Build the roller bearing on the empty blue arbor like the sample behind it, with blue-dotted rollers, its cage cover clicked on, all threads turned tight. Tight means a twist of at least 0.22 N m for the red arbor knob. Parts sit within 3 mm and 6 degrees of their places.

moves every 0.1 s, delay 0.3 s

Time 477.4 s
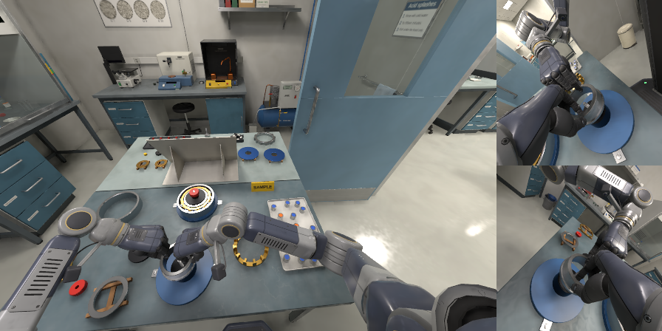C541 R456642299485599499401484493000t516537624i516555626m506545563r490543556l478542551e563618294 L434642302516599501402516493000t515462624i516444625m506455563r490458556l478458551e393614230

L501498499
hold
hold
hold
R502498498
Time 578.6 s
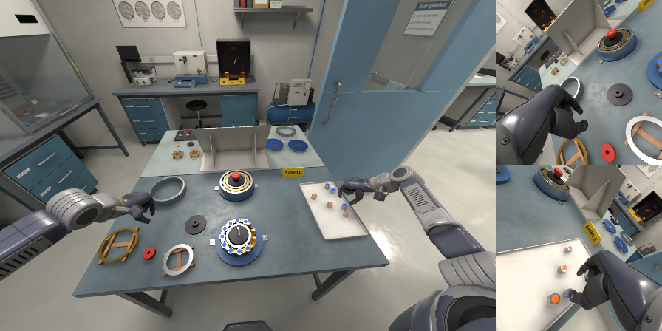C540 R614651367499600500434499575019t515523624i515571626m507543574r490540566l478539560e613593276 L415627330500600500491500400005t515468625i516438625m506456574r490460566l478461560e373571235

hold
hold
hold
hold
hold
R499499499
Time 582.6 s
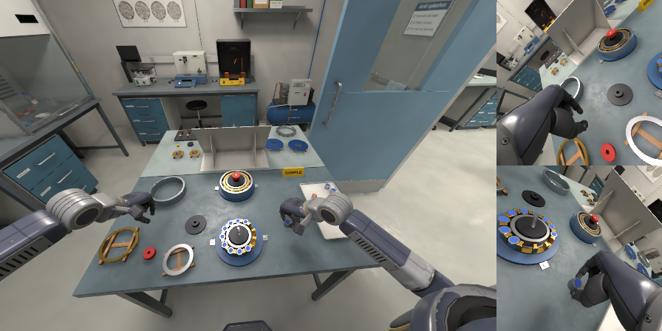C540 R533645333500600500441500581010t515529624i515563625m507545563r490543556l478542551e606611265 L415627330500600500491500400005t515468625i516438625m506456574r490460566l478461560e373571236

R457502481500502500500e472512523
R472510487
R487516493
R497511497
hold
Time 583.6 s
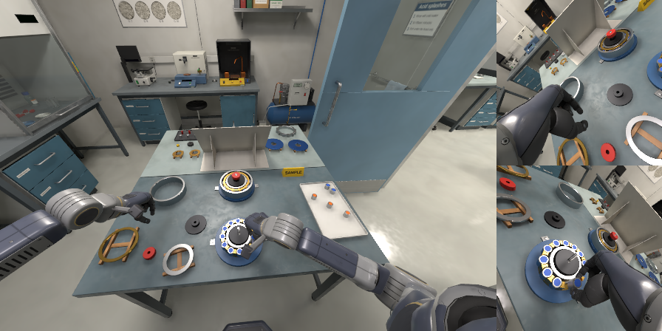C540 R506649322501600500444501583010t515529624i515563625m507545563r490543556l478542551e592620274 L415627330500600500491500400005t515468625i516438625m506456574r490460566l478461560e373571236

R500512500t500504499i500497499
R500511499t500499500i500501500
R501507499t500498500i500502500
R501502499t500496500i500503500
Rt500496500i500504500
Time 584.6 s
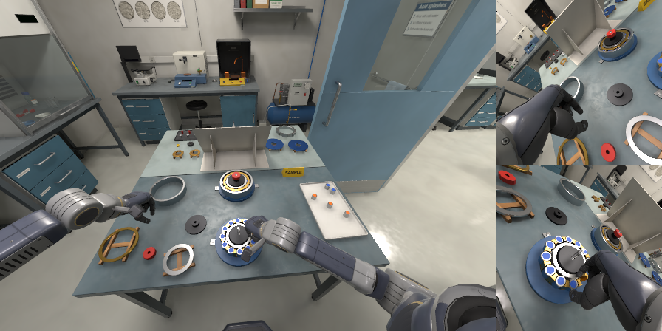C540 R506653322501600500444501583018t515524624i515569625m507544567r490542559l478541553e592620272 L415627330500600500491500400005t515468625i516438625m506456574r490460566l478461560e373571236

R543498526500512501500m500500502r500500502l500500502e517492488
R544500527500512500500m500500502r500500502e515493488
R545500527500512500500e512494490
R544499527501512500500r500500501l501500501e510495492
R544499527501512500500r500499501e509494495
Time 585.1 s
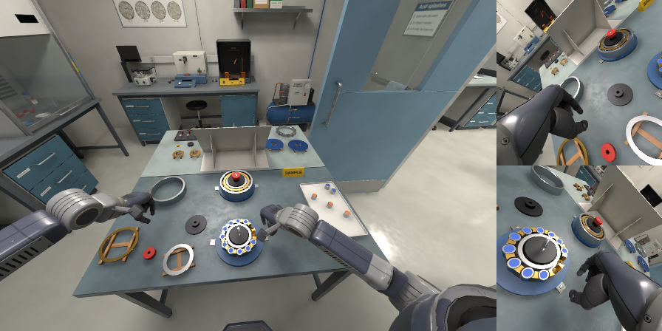C540 R524649334500600499460501592019t515524624i515571625m506543573r490541564l478540558e599617268 L415627330500600500491500400005t515468625i516438625m506456574r490460566l478461560e373571236

R544500527500513500500
R544500527500513500500r500499501l500499501
R543499526500512500500
R544499526501512500500e506492504
R544500527501512499500e506491507
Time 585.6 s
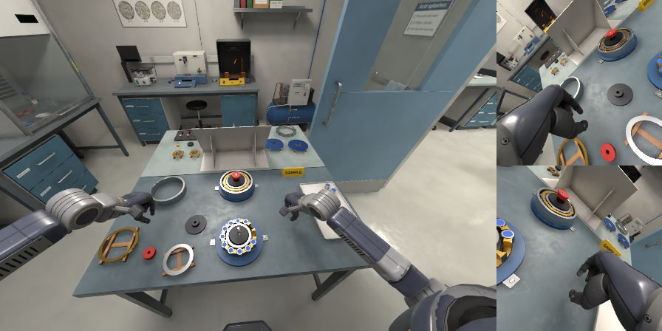C540 R548649350500600499483500598018t515524624i515571625m506543574r490540566l479539559e603614265 L415627330500600500491500400005t515468625i516438625m506456574r490460566l478461560e373571236

R544500527500512499500e504491509
R543499527500512500500e502491511
R543499527501513500500e502491512
R543499527501513500500e502490514
R543499527501512500500e501489516
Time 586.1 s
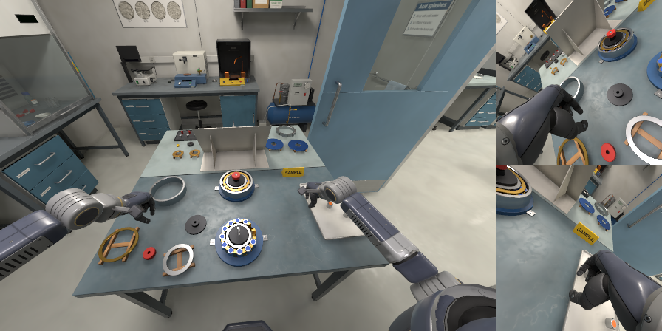C540 R572650365500600499505501600018t515524624i515571625m506543574r490540566l478539560e606609269 L415627330500600500491500400005t515468625i516438625m506456574r490460566l478461560e373571235

R543499526501512500500e500488518
R543499526500512499500
R543500526500512499500
R541503525501512500500
R536506523501511500500
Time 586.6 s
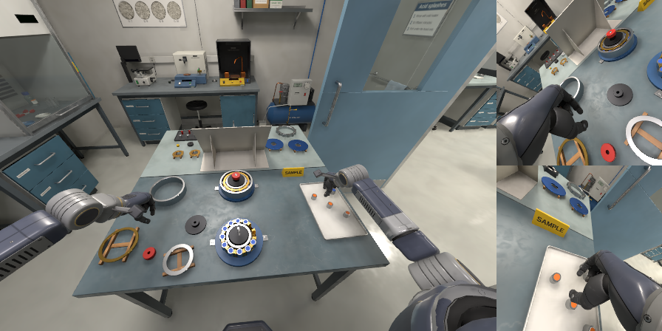C540 R594649379499600500527500596018t515524624i515571625m506543574r490540566l478539560e606604276 L415627330500600500491500400005t515468625i516438625m506456574r490460566l478461560e373571235

R523512514501507499500
R510516505501503499500
R503512500
hold
hold
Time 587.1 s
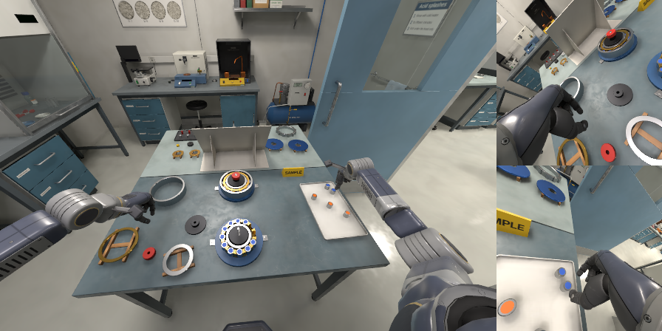C541 R611654390500600500543500590018t515524624i515571625m506543574r490540566l478539560e603599287 L415627329500600500491500400005t515468625i516438625m506456574r490460566l478461560e373571235

hold
R498507499
R496514498t500503500i500496500e497502502
R496516498t500504500i500495500
R498514498i500495500
R499508499t500503500i500495500
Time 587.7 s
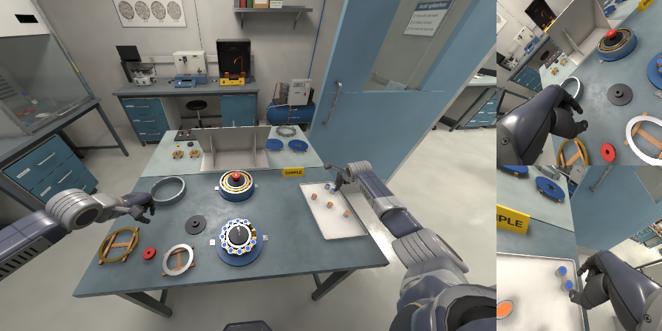C540 R611657391500600500543500590018t515524624i515571625m506543574r490540566l478539560e601600288 L415627330500600500491500400005t515468625i516438625m506456574r490460566l478461560e373571235

Rt500503500i500495500
R500499499t500503500i500495500
Rt499500500i500498499
Rt500505499i501493498m500500499r500500499l501501499
R500497498t501511497i502489496m500500497r500500497l501500497
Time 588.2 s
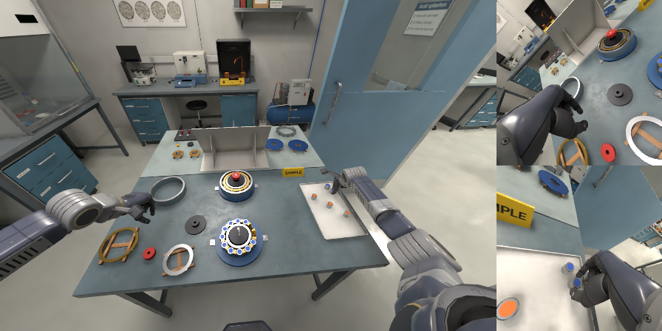C540 R610663390500600500543500590011t515528624i515564626m506543574r490540566l478539560e600601288 L415627330500600500491500400005t515468625i516438625m506456574r490460566l478461560e373571235

R499487498t502515496i502487496l501501497
R496476497500499500500m500500497r500500497
R482473490500495500500i501487496m500500497r500500497l501501497
R467476482500490500500m500500497e511502485
R457484478499487500500m500500497r500500497
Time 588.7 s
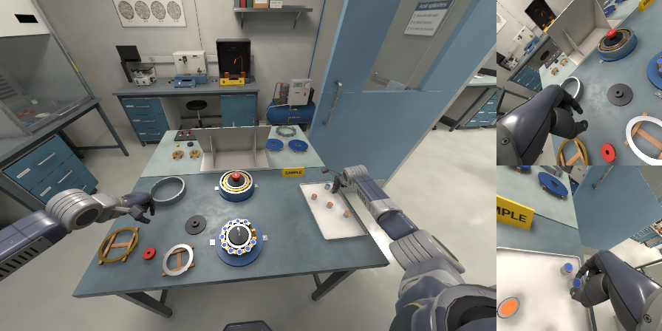C541 R609658390500600500543500590009t515529624i516562625m506543571r490540563l479540557e601601286 L415627329500600500491500400005t515468625i516438625m506456574r490460566l478461560e373571235

R453491476499487500500i502487496m500500497r500501497l500500498
R450495475500486500500
R450496475500486500500m500500497r500501497l500500498e501509487
R451495475500486500500e500506491
R452495475499486501500e498507493
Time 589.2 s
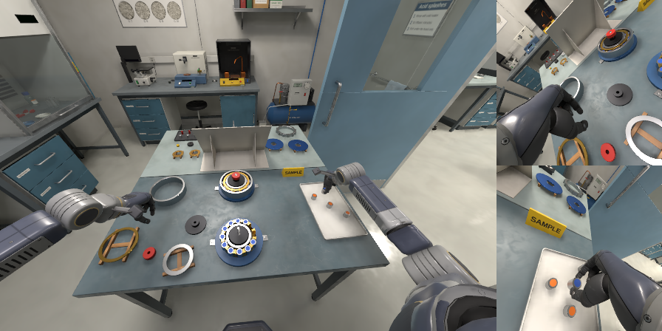C540 R587650379501600500522500598009t515529624i515562625m506544567r490541559l479540553e605605277 L415627330500600500491500400005t515468625i516438625m506456574r490460566l478461560e373571235

R451495475499486501500m500501498r500501499l500501499e497506496
R451496475500486500500e497505498
R451495475500486500500e496504501
R451495475499486500500t501514496r499501499l500501499e495504504
R451495475500486501500e493503506
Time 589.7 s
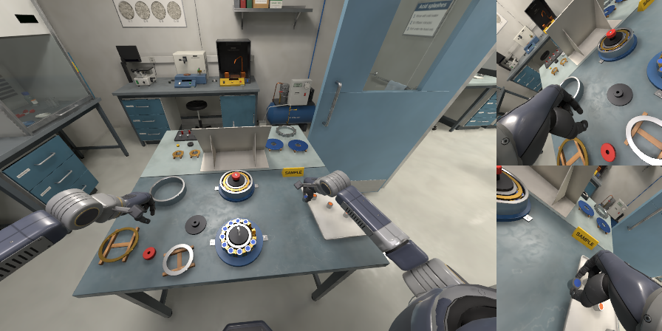C540 R560648365501600501495499600010t515529624i515562625m507545563r490542557l478541552e604609273 L415627330500600500491500400005t515468625i516438625m506456574r490460566l478461560e373571235

R452495475500486501500e493503508
R452495475500486500500e491502512
R451495475500486500500e489501515
R452495475499486500500e487500516
R452496475499486501500e485500518
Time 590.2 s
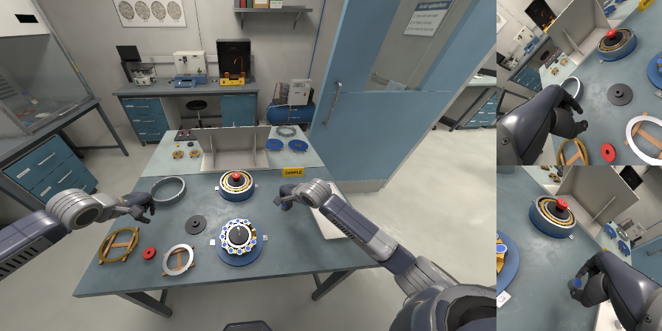C540 R533645352501600501469500595009t515529624i515562625m507545563r490542556l478542551e600611277 L415627330500600500491500400005t515468625i516438625m506456574r490460566l478461560e373571235

R453498476500487501500e484501518
R458501478500488500500e483501517
R473509485500492500500e487504508
R488516493e494506498
R497512497500499501500e498505496
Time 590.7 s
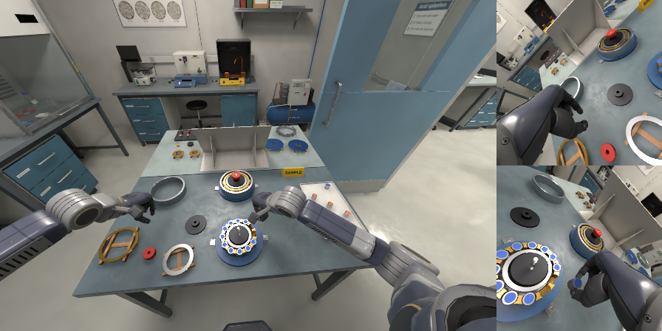C540 R510644340500600500448500586009t515529624i515562625m507545563r489542556l478542551e594611284 L415627330500600500491500400005t515468625i516438625m506456574r490460566l478461560e373571235

hold
hold
hold
hold
hold
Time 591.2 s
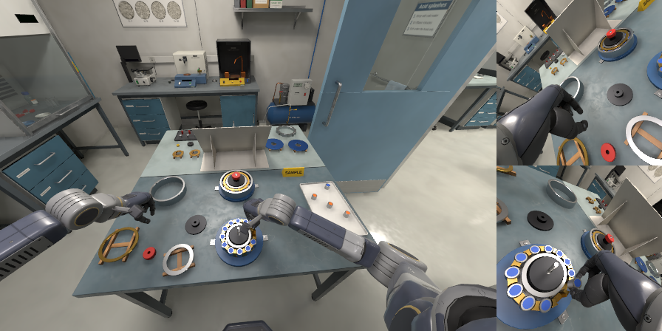C540 R504649337500600500443500582009t515529624i515562625m507545563r489542556l478542551e590613286 L415627330500600500491500400005t515468625i516438625m506456574r490460566l478461560e373571235

hold
R502499500
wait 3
R500505499
R500511498t501511497i502490497
R500513498t500504499i500497499
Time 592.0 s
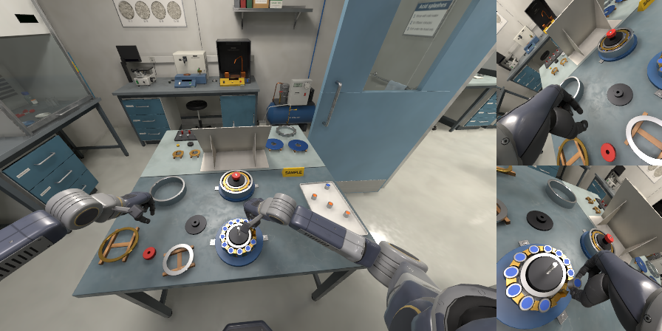C540 R504649338500600500444500583009t515529624i515562625m507545563r489542556l478542551e591613285 L415627330500600500491500400005t515468625i516438625m506456574r490460566l478461560e373571235

R501511499t500499500i500501500
R501506499t500498500i500502500
Rt500496500i500503500
Rt500496500i500504500
R501498499i500505500m500500502r500500503l501498504
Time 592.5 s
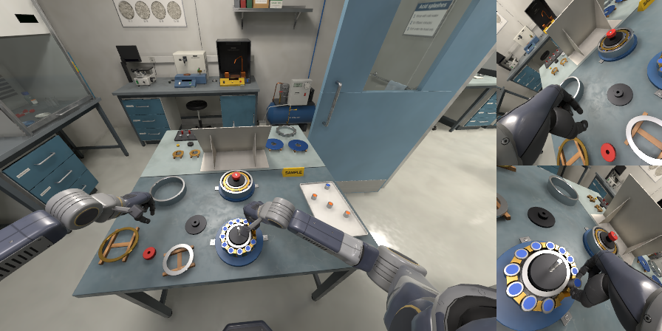C540 R504654338500600500444500583012t515528624i515564625m507545563r489542556l478542551e590615283 L415627330500600500491500400005t515468625i516438625m506456574r490460566l478461560e373571235

R505489502500501500500i500504500m500498507r500499504l500499503
R511482505500503500500m500499509r500498507l501498506
R525485513500507500500m500499507r500500504
R539493521500511500500m500501505r500500504l500500503e515494492
R546498526500513500500m500500502r500500502l500500502e516494490
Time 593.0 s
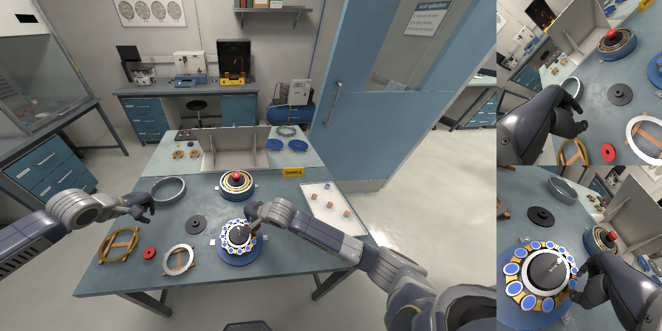C540 R506652338500600500445500583018t515524624i515570625m507543567r490542559l478541554e591614284 L415627330500600500491500400005t515468625i516438625m506456574r490460566l478461560e373571235

R547500527500513500500m500500502r500500502e513495490
R547500526500513500500r500500502e511496491
R547499526501514500500l501500501e510496493
R546499526501514500500r500499501e508495496
R546499526500513500500r500499501
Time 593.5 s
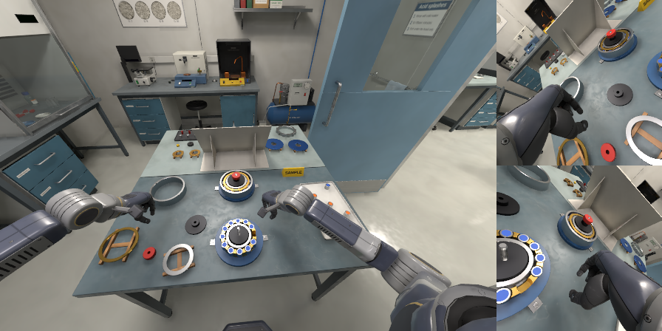C540 R524649350500600500461500592018t515524624i515570625m507543573r490541564l478540558e597612279 L415627330500600500491500400005t515468625i516438625m506456574r490460566l478461560e373571235

R547500526500513499500
R547500526500514499500
R546499526501514500500e504492505
R545499526501513500500e504490507
R546499526500513500500e502490510
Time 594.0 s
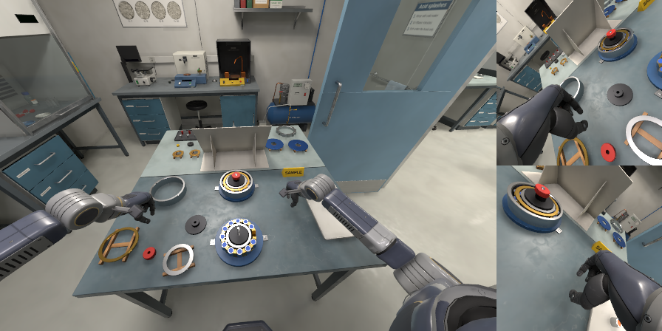C540 R552649366500600500489500599018t515523624i515570625m507543574r490540566l479540559e602609277 L415627330500600500491500400005t515468625i516438625m506456574r490460566l478461560e373571235

R546500526500513500500e500490512
R546499526501514499500e499489514
R546499526501514499500e498488516
R546499526501513500500e496487519
R545500526501513500500e493485521
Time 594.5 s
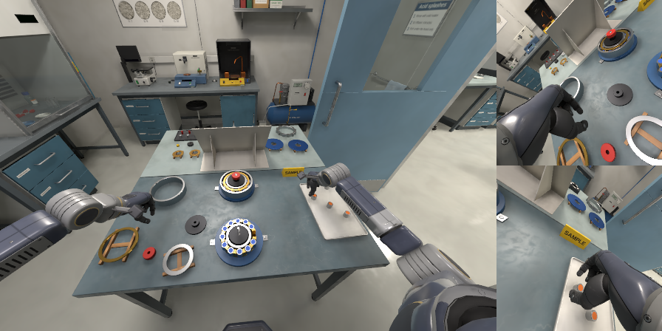C540 R578649381500600499514501599018t515523624i515570625m507543574r490540566l479540559e603603283 L415627330500600500491500400005t515468625i516438625m506456574r490460566l478461560e373571235

R544502525501513499500
R539505522500512499500
R525512514500508500500
R511517506
R504512501501501499500
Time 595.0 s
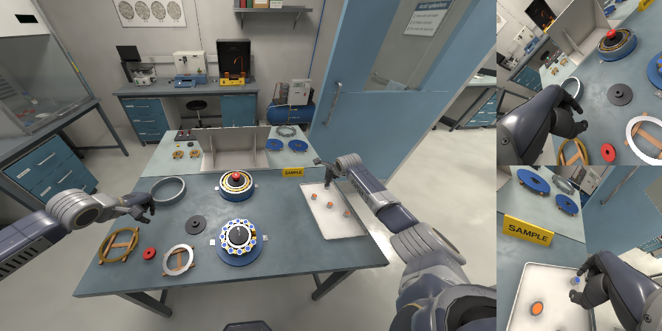C540 R602650396500600500538500592018t515523624i515570625m507543574r490540566l479540559e599595294 L415627330500600500491500400005t515468625i516438625m506456574r490460566l478461560e373571235

hold
hold
hold
hold
hold
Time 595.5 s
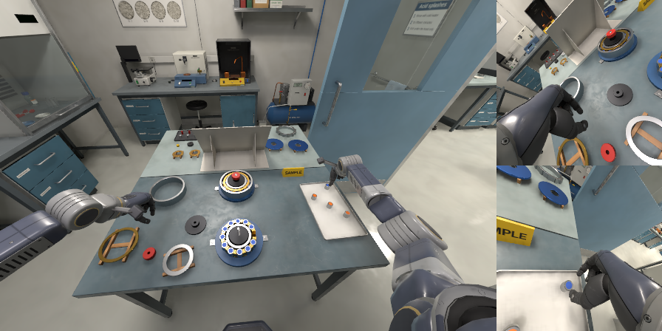C540 R607656399500600500543500590018t515523624i515570625m507543574r490540566l479540559e596596296 L415627329500600500491500400005t515468625i516438625m506456574r490460566l478461560e373571235

R499500498
R498500498
hold
hold
hold
R498506499
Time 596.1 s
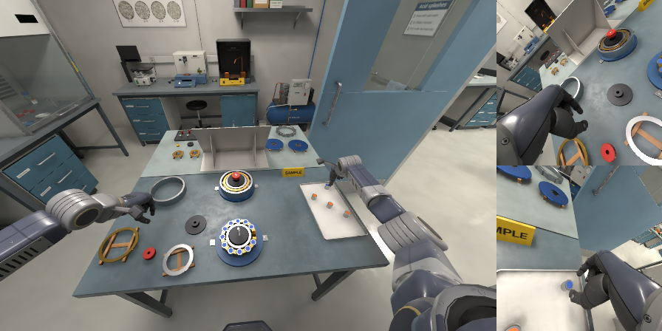C540 R607656399501600500543500590018t515523624i515570625m507543574r490540566l479540559e596596296 L415627329500600500491500400005t515468625i516438625m506456574r490460566l478461560e373571235

R497513498500500501500t500504500i500496500
R498516498i500495500
R499514499t500504500
R499507499t500504500i500495500
Ri500495500
Rt500503500i500495500
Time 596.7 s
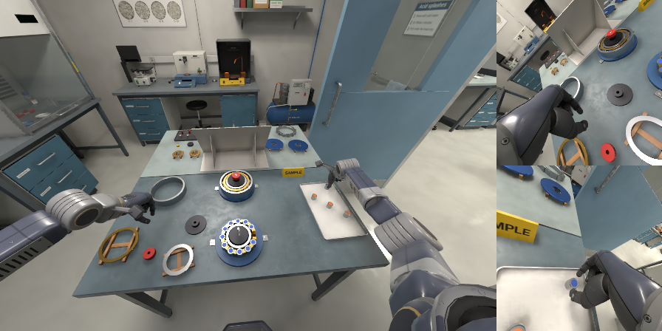C540 R606661398500600500543500590013t515527624i515567625m507543574r490540566l479540559e594598297 L415627329500600500491500400005t515468625i516438625m506456574r490460566l478461560e373571235

Ri500497499
Rt501508498i501492497m500500498r500500498l500500499
R500498499t501514496i502487496m500500497r500500497l500500497
R499488498500499500500t501514496i502487496
R494476495500498500500t501515496i502486496m500500497r500500497
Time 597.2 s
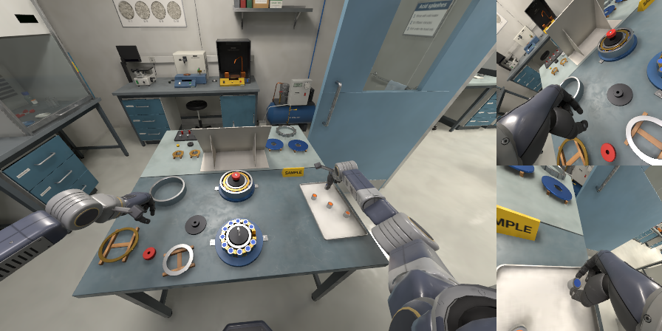C540 R606663398500600500543500590010t515528625i515564626m507543574r490540566l479540559e593598296 L415627329500600500491500400005t515468625i516438625m506456574r490460566l478461560e373571235

R481474486500493500500m500500497r500500497l501501498e517501483
R467479476500488500500m500500497l501501498e519507477
R459487469500486500500m500500497r500500497l501501498e515512474
R456492468500485500500e509514476
R454495468500484500500m500500497r500501497l500500498e506513479
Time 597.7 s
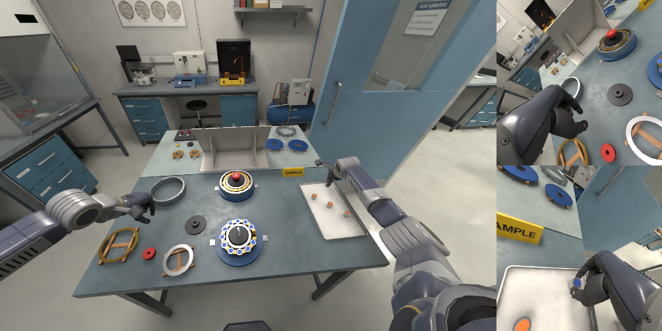C541 R602655396500600500539500592008t515530624i515563625m507543570r490540562l478540556e598598292 L415627329500600500491500400005t515468625i516438625m506456574r490460566l478461560e373571235

R454495468499483501500
R455495468499483501500m500500497r500501498l500500498
R454495468500484500500
R454495468500484500500e501506489
R455495468499484501500m500501498r500501499l500501499e501503493
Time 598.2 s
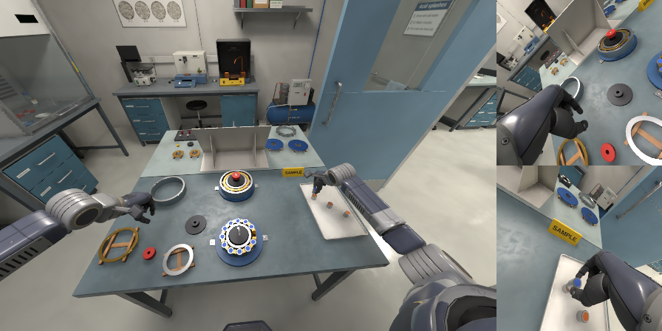C540 R579650379500600500511500599008t515530624i515563625m507544566r490541558l479541553e604605279 L415627330500600500491500400005t515468625i516438625m506456574r490460566l478461560e373571235

R455495468499483501500e500504495
R455495468499484500500e498504497
R455495468500484500500r500501499e497503500
R455494469500484500500
R456494468499484500500
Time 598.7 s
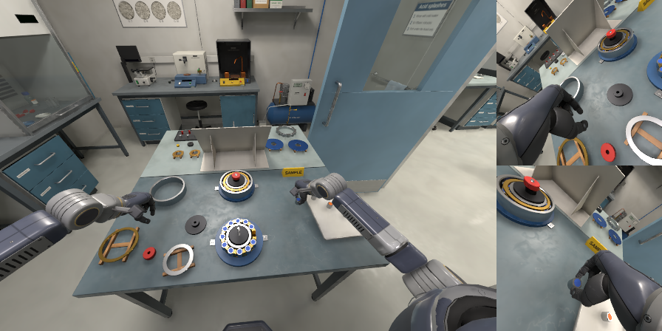C540 R554648362500600500480500598009t515530624i515563625m507544563r490542557l478542551e604609273 L415627330500600500491500400005t515468625i516438625m506456574r490460566l478461560e373571235

R456494468499484501500
R455495468500484501500e493501511
R455495469500484500500e492499515
R457497470500484500500e489500516
R461501472500486501500e487502513
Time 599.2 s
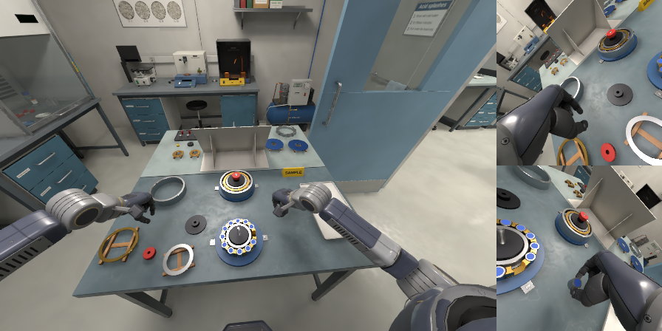C540 R529645345500600500452500588009t515530624i515563625m507544562r490542556l478542551e602611274 L415627330500600500491500400005t515468625i516438625m506456574r490460566l478461560e373571235

R474510480500491501500
R488515490500496500500
R497512496
hold
R502500500500500501500
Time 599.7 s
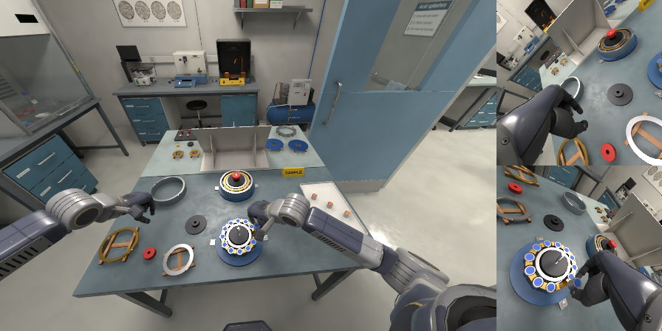C540 R508646331500600500431500572009t515530624i515563625m507544562r490542556l478542551e596612280 L415627330500600500491500400005t515468625i516438625m506456574r490460566l478461560e373571235

hold
hold
hold
hold
R501499499
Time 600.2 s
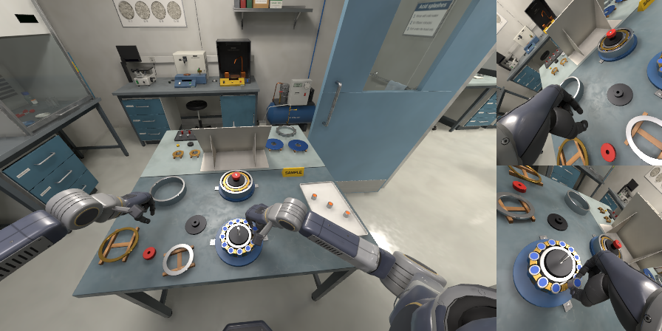C540 R507649330500600500430500572009t515530624i515563625m507544562r490542556l478542551e596614279 L415627330500600500491500400005t515468625i516438625m506456574r490460566l478461560e373571235

R502499499
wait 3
R500505499
R499511499t501511497i502489497
R500513499t500504499i500496499
R500511499t500499500i500501500
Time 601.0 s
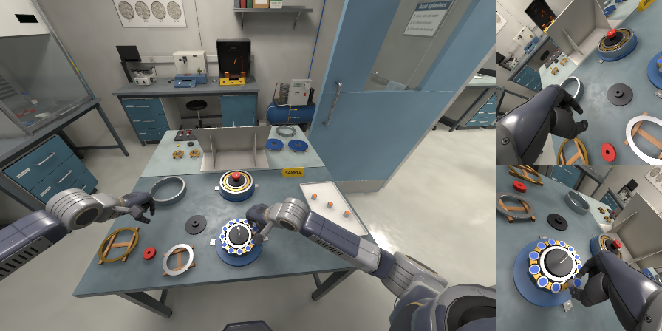C540 R507649330500600500430500572009t515530624i515563625m507544562r490542556l478542551e596614279 L415627330500600500491500400005t515468625i516438625m506456574r490460566l478461560e373571236

R501507499t500498500i500502500
Rt500497500i500503500
Rt500496500i500504500
R500497499t500496500i500505500m500499505r500500503l500498504
R500489499t500497500m500498507r500499504l500499503
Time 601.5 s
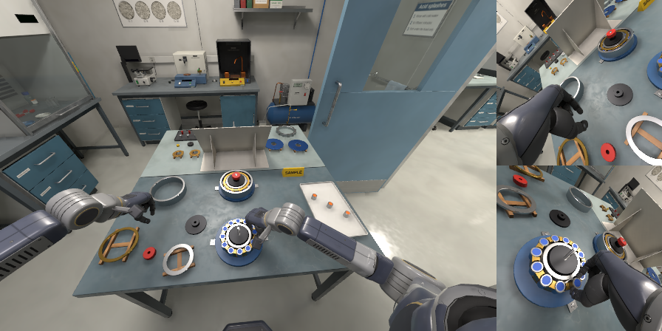C540 R507655330500600500430500572012t515528624i515565626m507544562r490542556l478542551e595616277 L415627330500600500491500400005t515468625i516438625m506456574r490460566l478461560e373571236

R501480499m500498508r500498507l501498506
R501472499m499500506r500499504
R501466499m499501505r500500504l500500503e502486517
R501470499m500500502r500500502l500500502
R500479499m500501502r500500502l500500502
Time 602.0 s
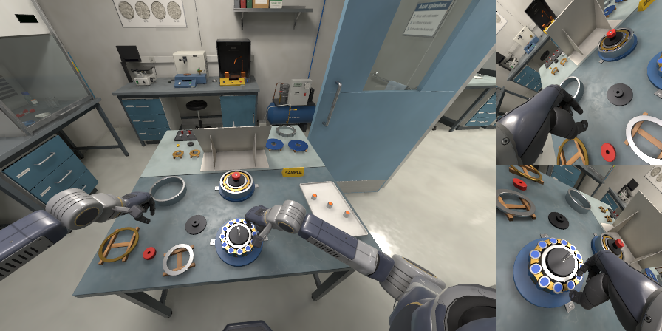C540 R507649330500600500430500572018t515524624i515570626m507542570r490541561l478540556e595614280 L415627330500600500491500400005t515468625i516438625m506456574r490460566l478461560e373571236

R500489499r500500502
R501496499r500500502
Rr500499501
hold
hold
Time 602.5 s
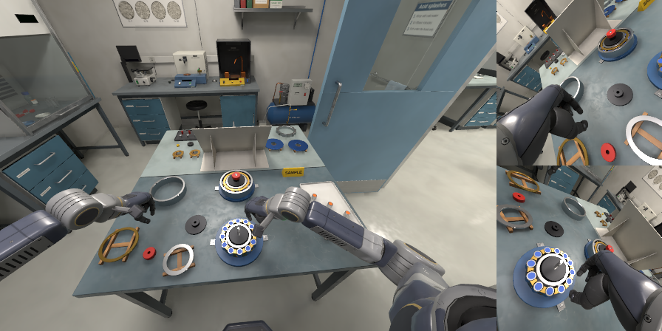C540 R507637330500600500430500572018t515523624i515571626m506543574r490541565l478539559e596610285 L415627330500600500491500400005t515468625i516438625m506456574r490460566l478461560e373571235

Lt499505501i499493502
Lt499518502i498479502
Lt499533501i499465500
Lt500538498i500464497
Lt501529496i501475496
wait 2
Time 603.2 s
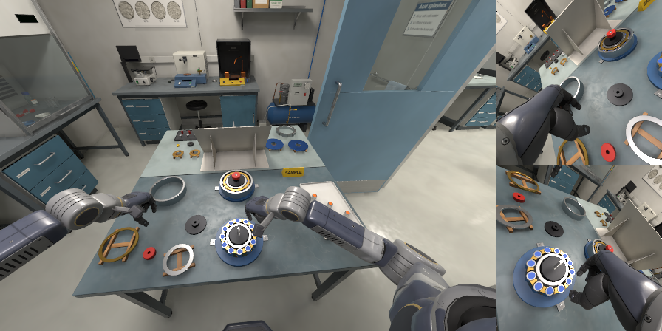C540 R507637330500600500430500572019t515523624i515571626m506544574r490540566l478539559e596610284 L415627330500600500491500400041t514491627i514412627m506456574r490460566l478461560e373571236

hold
hold
Rt500496501i499505501
Rt500485502i499517502
Rt500474501i500528500
Rt501470498i501529497
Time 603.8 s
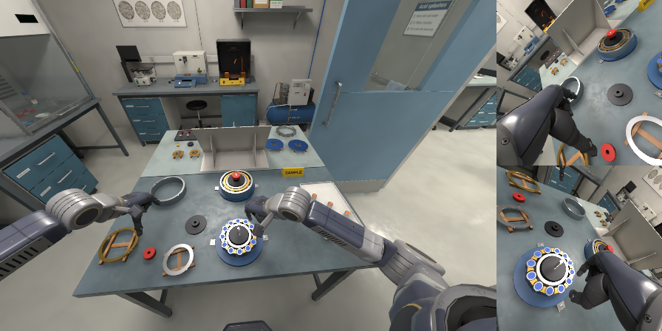C540 R507637330500600500430500572019t515523624i515571626m506544574r490540566l478539559e596610284 L415627330500600500491500400072t515512623i515394624m506456574r490460566l478461560e373571236

Rt501478497
Rt500488497
hold
hold
R495496497500496500500t500507501i500496501 L502503496501504500500t500496501i500504501
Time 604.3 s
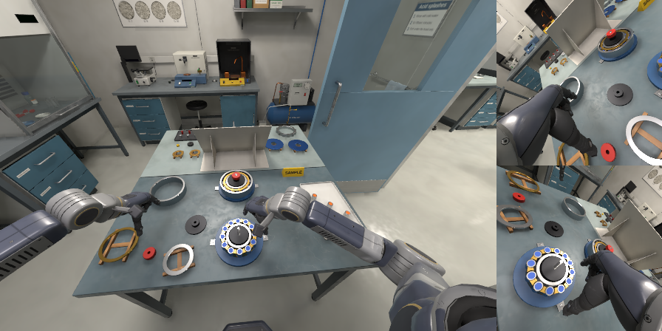C540 R507637330500600500430500572068t516491624i515604624m506544574r490540566l478539559e596610285 L415627330500600500491500400072t515512623i515394624m506456574r490460566l478461560e373571236

R488494495500492501500t500515501i499489501 L504508493501508499500t500488502i500511502
R479497492500487501500t500515499i499489501 L504511491501511499500t500488501i500512501
R473501490501483502500t500512494i500487495 L503511490501512499500t500488499i500509499e501504490
R470502490501482502500t500511488i500487489 L504512489501512499500t500490494i500504498e501502491
R470502490500481502500t501511484i501486483 L505512490502512499500t500489487i500507489
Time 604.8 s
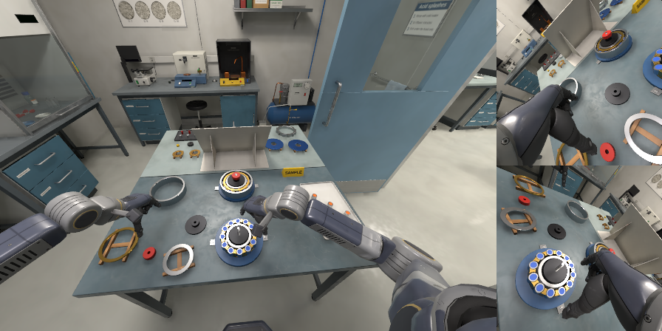C540 R503636329499600500424500566057t515498624i515597625m506544574r490540566l478539559e594608288 L416630328501600501483501402060t515505625i515404627m506456574r490460566l478461560e373573232

R470502489500481502500t501511488i501489487 L505511490502512499500t501488484i501512482
R470503489501481503500t501513493i501490493 L505511490501512499500t501490487i501511484
R470503489501481503500i502490498e482494516 L505512489501513499500t501487493i501510491
R471502489500481502500t501505499i501495500 L505512490502513499500i501510498
R471502489500481502500i500495500 L505512490502512500500i501510499
